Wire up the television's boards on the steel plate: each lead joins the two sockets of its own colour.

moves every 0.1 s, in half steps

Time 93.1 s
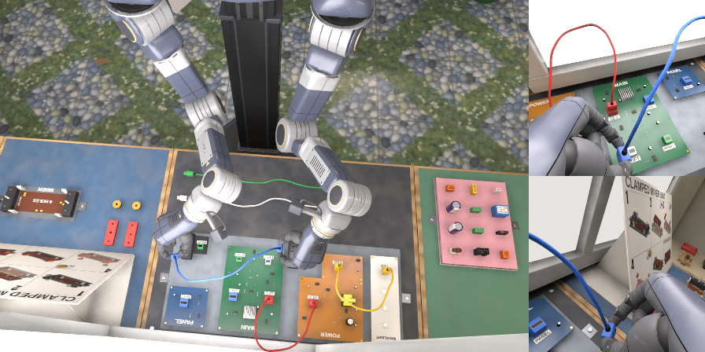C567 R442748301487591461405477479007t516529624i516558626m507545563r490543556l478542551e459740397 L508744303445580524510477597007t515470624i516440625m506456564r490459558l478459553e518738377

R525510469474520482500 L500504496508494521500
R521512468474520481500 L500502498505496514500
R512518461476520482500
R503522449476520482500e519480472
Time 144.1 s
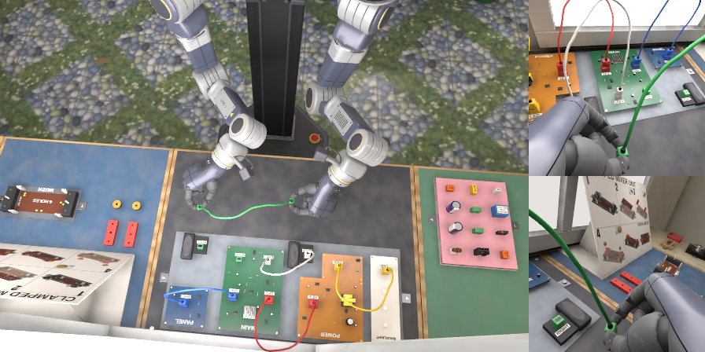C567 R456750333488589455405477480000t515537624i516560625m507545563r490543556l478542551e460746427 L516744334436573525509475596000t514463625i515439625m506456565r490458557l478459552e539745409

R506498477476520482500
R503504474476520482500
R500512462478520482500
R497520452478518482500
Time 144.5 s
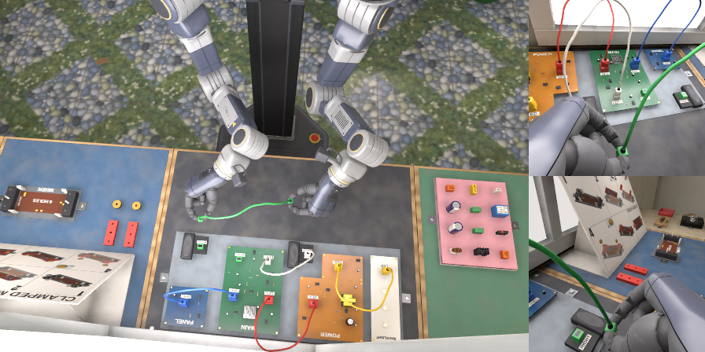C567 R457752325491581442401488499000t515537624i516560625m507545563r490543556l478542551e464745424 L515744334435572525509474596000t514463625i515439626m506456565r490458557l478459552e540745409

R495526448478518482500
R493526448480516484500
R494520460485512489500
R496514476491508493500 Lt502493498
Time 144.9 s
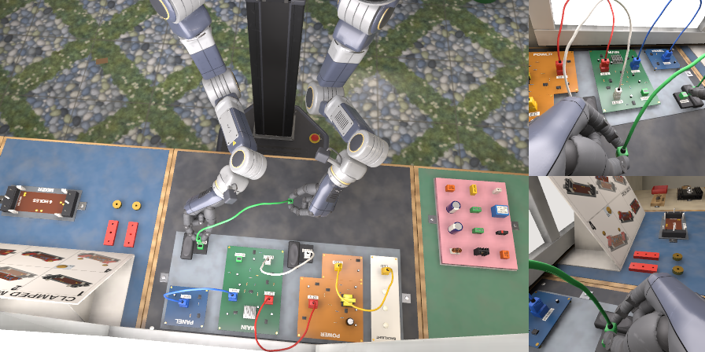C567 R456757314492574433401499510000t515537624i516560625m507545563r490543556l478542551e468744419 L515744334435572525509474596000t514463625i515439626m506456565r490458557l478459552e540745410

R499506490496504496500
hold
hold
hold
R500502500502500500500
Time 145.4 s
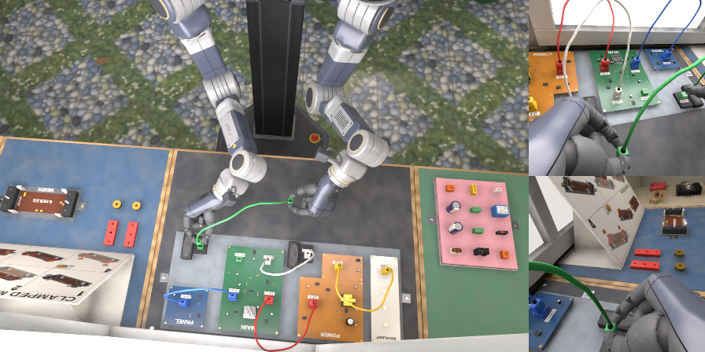C567 R455757313492573432401500512000t515537624i516560625m507545563r490543556l478542551e469743418 L515744334435572525509474596000t515463625i515439625m506456565r490458557l478459552e540745410

R500506496
R498508498502500502500
R498508500
R500508502504500500500
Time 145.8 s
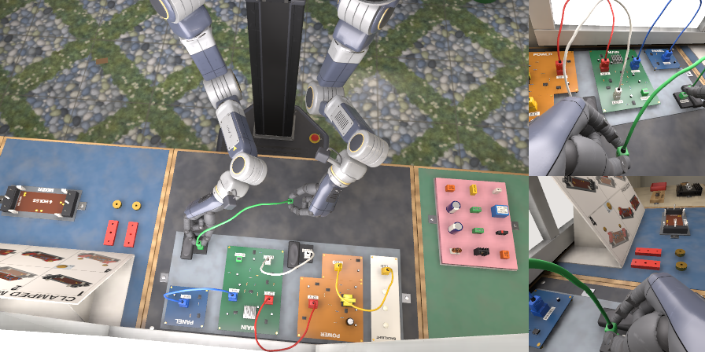C567 R455759313492574433401499511000t515537624i516560625m507545563r490543556l478542551e469743417 L515744334435572525509474596000t515463625i515439625m506456565r490458557l478459552e540745410

R500508502508500499500
R498506500520500498500
R498502498532500497500
R500502496536500494500
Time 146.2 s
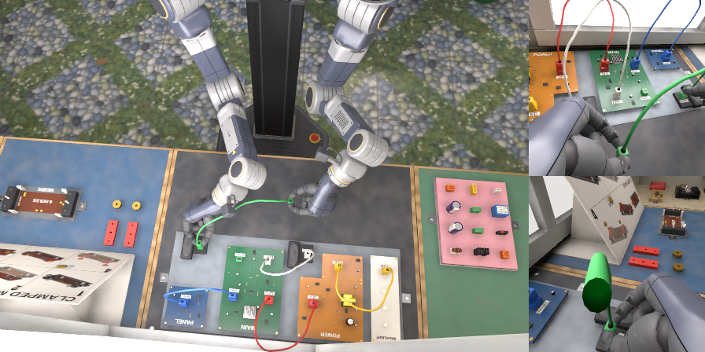C567 R455760313493583444401499511000t516537623i516560625m507545563r490543556l478542551e472741412 L515744334435572525509474596000t515463625i515439625m506456565r490458557l478459552e540745410

R500504496538500494500e535470450
R500504498536500496500t499512496
R500506500532500497500
R500506502520500498500
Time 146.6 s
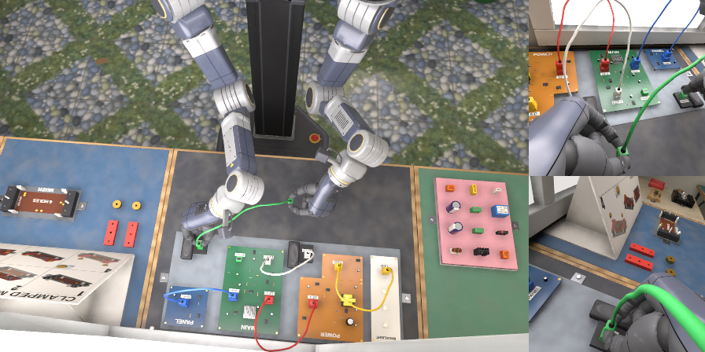C567 R455760312495594466401499511000t517537623i516560625m507545563r490543556l478542551e478735402 L515744334435572525509474596000t515463625i515439625m506456565r490458557l478459552e540745409

hold
hold
R500506504503490506500t499516494i503483493
R502508504503482510500t501525489i505474488m500500501
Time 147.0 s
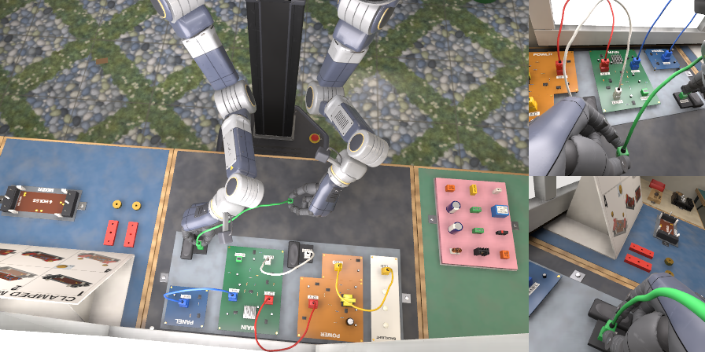C567 R455760312495595469400497508000t516537623i516560625m507545563r490543556l478542551e478734401 L515744334435572525509474596000t515463625i515439625m506456565r490458557l478459552e540745409

R502512504503486508500t501528487i505472486
R500514504503492506500
R500520504503494506500i505472486m500501499
R500524504502494504500i504471486
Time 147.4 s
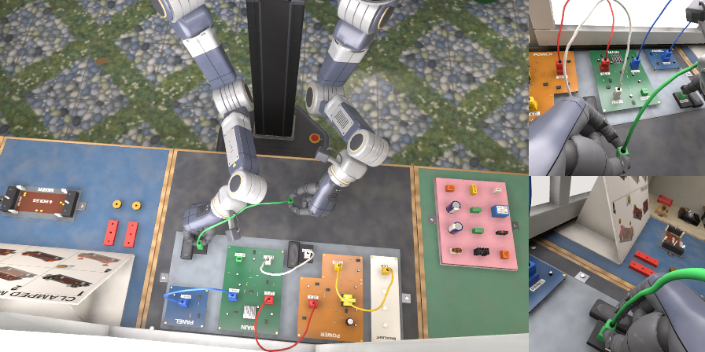C567 R456760313491595469400491501000t517538623i517560625m507545563r490543556l478542551e477736404 L515744334435572525509474596000t515463625i515439625m506456565r490458557l478459552e540745409

R500528504502496504500 L498500498
R500530502502496502500t502527487i505472486 L498500498
R500528502
hold
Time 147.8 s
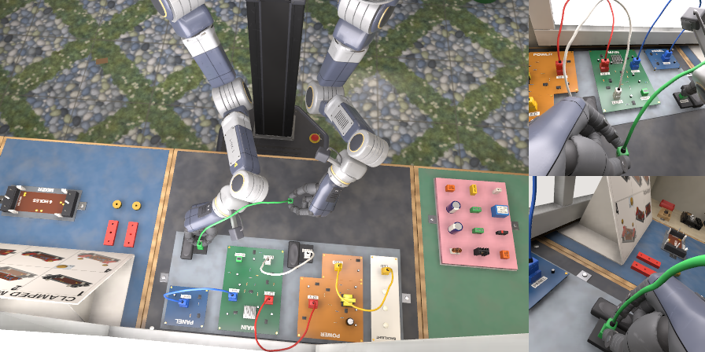C567 R456762312490594468401489499000t518539623i516560625m507545562r490543556l478542551e476737405 L515744334435572525509474596000t515463625i515439625m506456565r490458557l478459552e539745409

R498508504504504496500
R498500504503508492500
R498500504
R498500504
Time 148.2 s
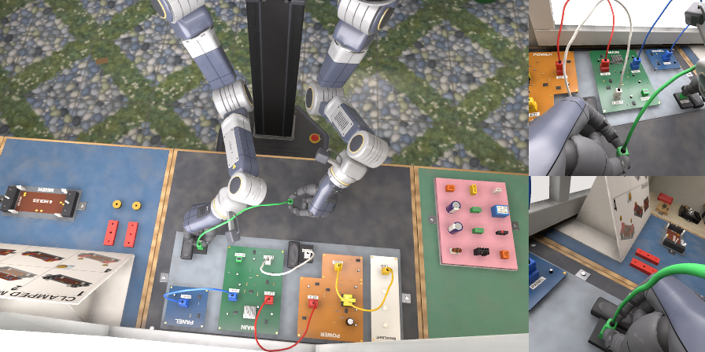C567 R456762312492595469400493502000t517539623i516560625m507545562r490543556l478542551e477736403 L515744334435572525509474596000t515463625i515439625m506456565r490458557l478459552e539745409

hold
hold
R500500504t501521491i504478491 L494500501498496500500
R501498506t500507498i501492498 L488502499498488498500
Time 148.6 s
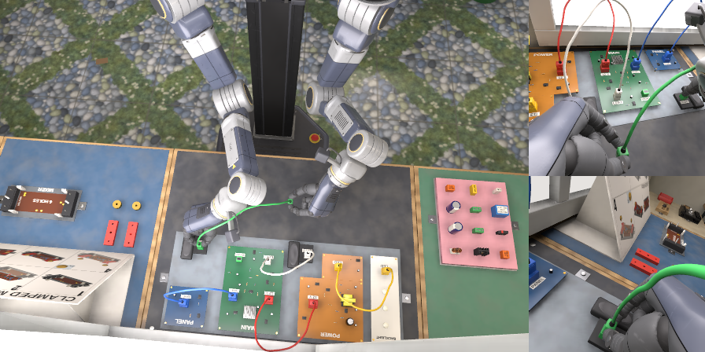C567 R456762312492595469400493502000t517539623i516560625m507545562r490543556l478542551e477736403 L515744334435572524507475596000t515463625i515439625m506456565r490458557l478459552e540745410

R499490514t500499500i500501500 L480502498498478496500
R499482526t500498500i500502500 L476502496496470496500
R498472540500498498500t499497500i500503500 L472502497494466497500
R497468551500494498500t500497500i500504500 L469502495494464497500
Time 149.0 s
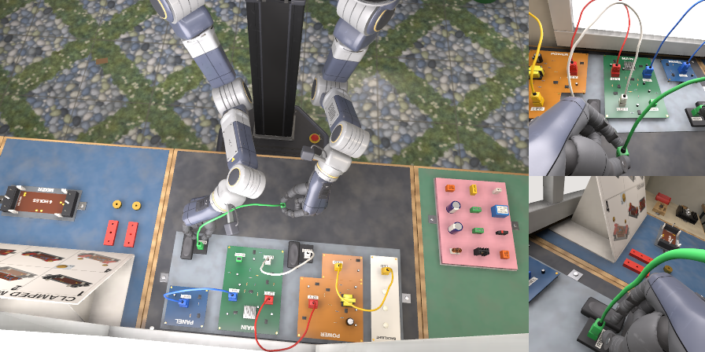C567 R455758317493595470400493501003t518536623i516562625m507545562r490543556l478542551e476738407 L510745332434574508486477596000t515463625i515439625m506456565r490458557l478459552e544747418

R490472545498488496500t499488500i500509500m500499505r500498504l501498503 L467502493494464497500
R483480534495480494500t498488501m500498507r500499504l500499503 L465504491494462497500
R476486524495472492500t498490501m500499508r500498507l500499504 L465504493495462494500
R474490519493466493500m499499507l500499502 L467504493495462494500
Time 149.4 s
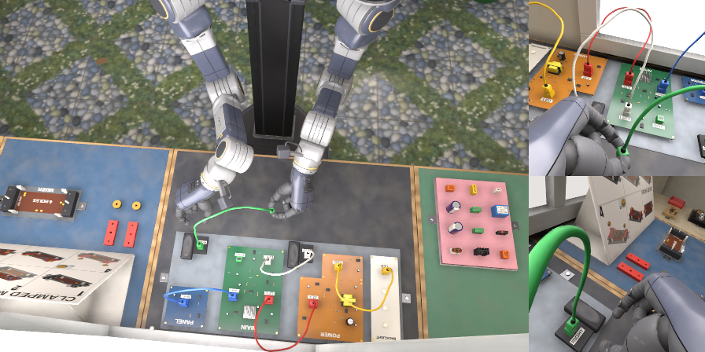C567 R453753325502594467401497486018t516524624i516571625m507544569r490541560l478541554e470743416 L502746329437576486459482590000t515463625i515439625m506456565r490458557l478459552e547747421

R472492517493466493500t499498500r500500504l501498504 L467504493494462497500
R472492517493466491500m500500503r500500502 L465504493494464497500
R473490515493466491500r500500502l501499504 L467504491496464496500
R473490515493466493500t500499500l500500502 L467504491496462496500
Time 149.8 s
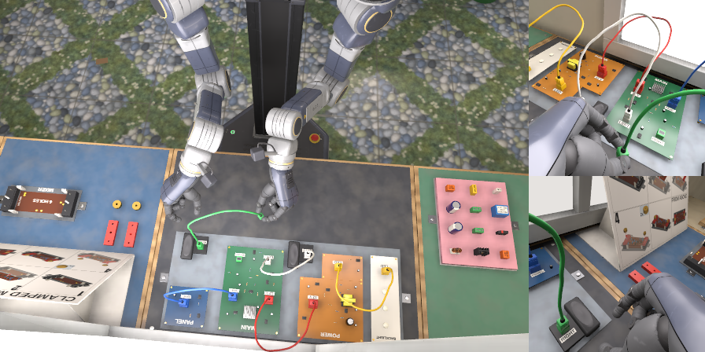C567 R447752328517592464408502461020t515523624i516572625m506543574r490541565l479539558e461746424 L495747326446577467436487575000t515463625i515439625m506456565r490458557l478459552e543746420

R474492517491464491500r500500501 L467504491493462495500
R474492517491466491500r500500501 L467504493493462495500
R473492515493466491500 L465502493494462497500e437480492
R475492515493464491500 L467502491494464497500
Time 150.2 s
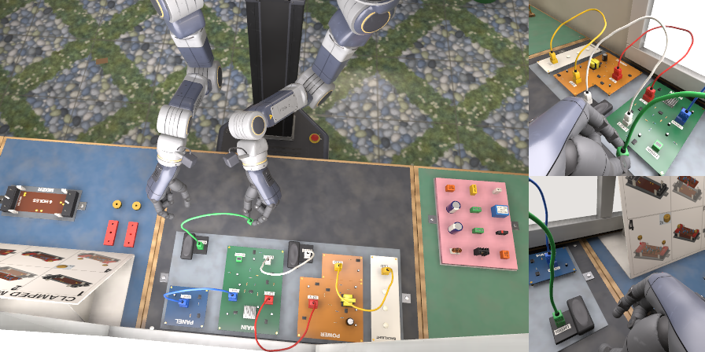C567 R441750331533588466422505438021t515522624i516572625m507544574r490541566l479539559e455747431 L488748324461577449416493554000t515463625i515439625m506456565r490458557l478459552e531743418

R475492515493466493500 L469506487495464494500
R475492515493466493500 L470508483495464494500
R475492513493464491500 L477514470494466497500
R475492513493464491500 L481520456494468497500
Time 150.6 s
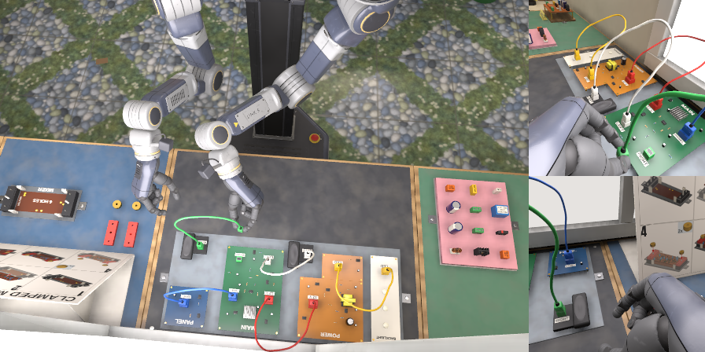C567 R436748335547584472442506419021t515522624i516572625m507544574r490541566l479539559e455747429 L482750319479575438404498530000t515463625i515439625m506456565r490458557l478459552e517736413

R477490512493466493500 L488526445496472498500
R477490512493466493500 L492530444498476498500t501492497i501508497m500500499
R477492514491464491500 L496524456498482498500
R477492514491464491500e497484426 L497514472498488498500t502490497i502510497m500499499r500499499l500499499
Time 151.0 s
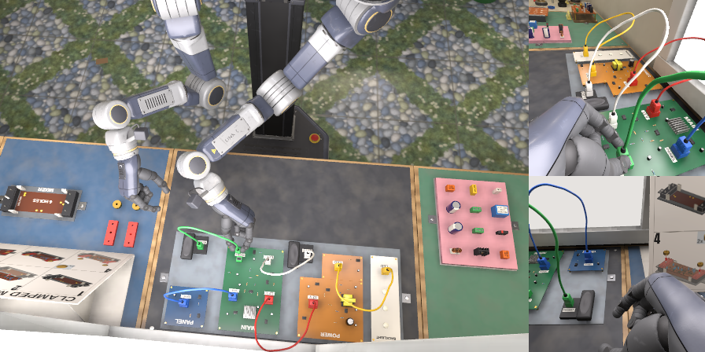C567 R430746337559579481466504406021t515522624i516572625m507544574r490541566l479539559e456745417 L480756307493574433401501511000t515463624i516439625m506456564r490458557l478459552e507727402

R477490514493466493500e489482427 L501506488t501492498i501508498m500499499
R481490512495470494500 Li501507498
R487494509496478496500 Lt501493498
R491496507498486496500 Ll501501500
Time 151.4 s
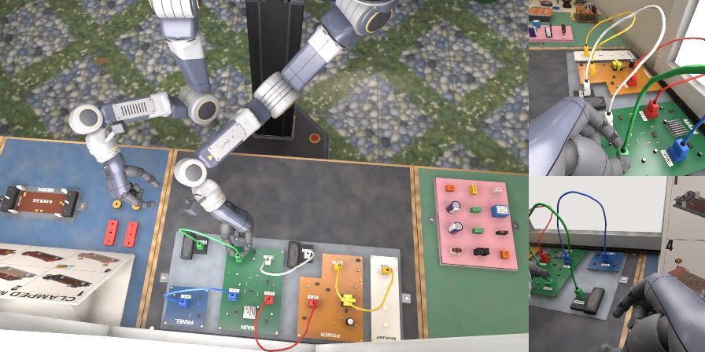C567 R426745340566575492487500401021t515522624i516572625m507544574r490541566l479539559e453742405 L480757305495574433400501508001t515463625i515439625m506455564r490457557l478458552e506725400

R496496504500492498500 Lm500501501
hold
hold
hold
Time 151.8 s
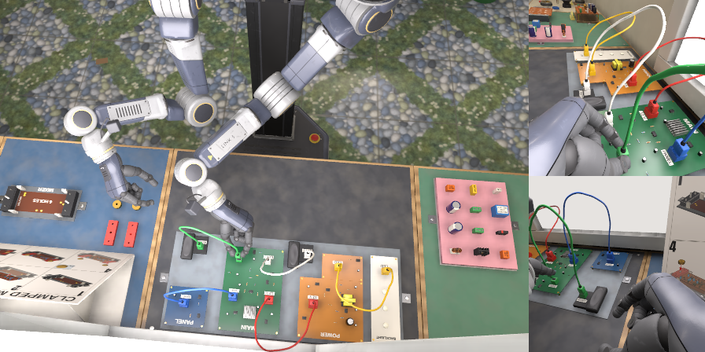C567 R425744340567574494491500400021t515522624i516572625m507544574r490541566l479539559e452741403 L480757305495574433400501509000t515463625i515439625m507456564r490457557l479459552e506725400

hold
hold
R504498500
hold
L504498502
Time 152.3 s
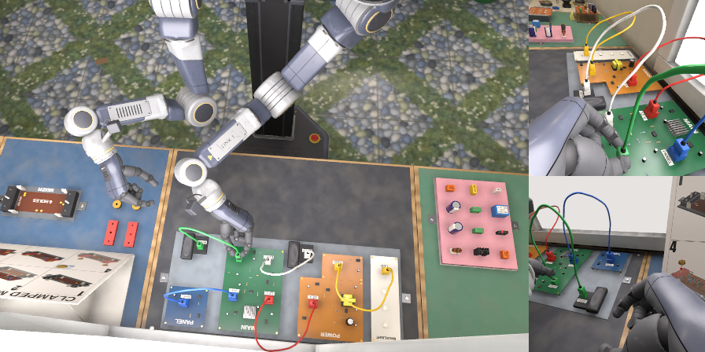C567 R426744340567574494491500400021t515522624i516572625m507544574r490541566l479539559e452741403 L480757305495574433400501509000t515463625i515439625m507456564r490457557l479459552e506725400

hold
hold
hold
L502504500500500502500
L502508496500498504500
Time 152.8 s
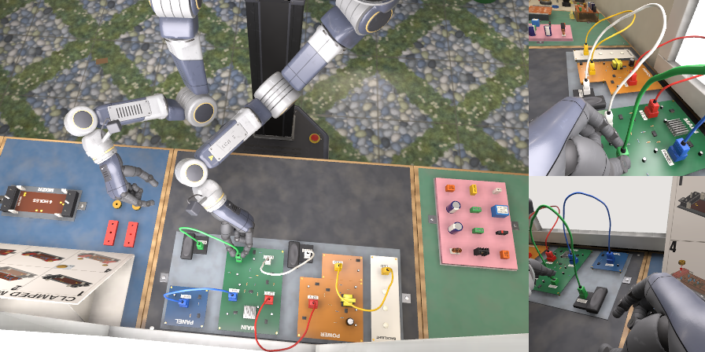C567 R426744340567574494491500400021t515522624i516572625m507544574r490541566l479539559e452741403 L480758304495574433400500509000t515463625i515439625m507456564r490457557l479459552e506726400

L502508498
L502508500502500500500
L502510502504500500500
L502508502508500499500
